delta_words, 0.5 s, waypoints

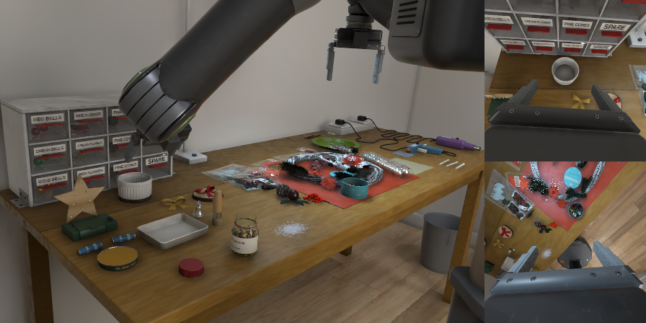R 295 95 1141, 0 100 0, 100 0 -2, 110. L -207 295 1012, -44 75 50, 76 0 66, 108. Camera 440, 2 29 96, 100 -6 0

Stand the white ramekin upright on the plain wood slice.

done
